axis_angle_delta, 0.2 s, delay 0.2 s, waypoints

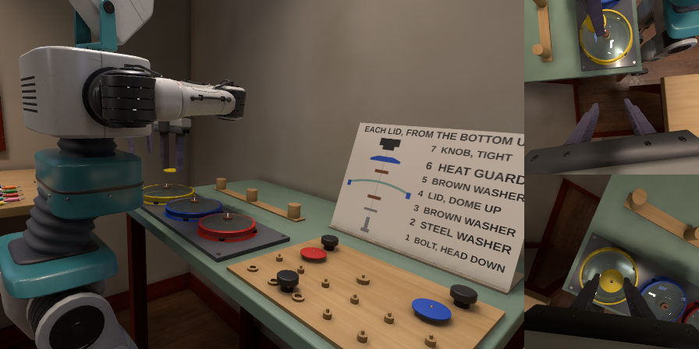R 340 153 102, -1 -1 -100, 26 -97 1, 55. L 329 377 134, 0 -17 -99, -100 1 0, 60. Base. Camera -190 -850 308, 67 71 -19, 73 -68 4

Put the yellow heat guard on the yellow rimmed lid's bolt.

right position: 0.1 0.5 0.0; rotation: 0.95 -0.29 0.13 0.5; gripper: 4.9
left position: 0.1 -0.1 0.1; rotation: -0.91 -0.37 0.18 0.1
base: 0.0 0.0 0.0
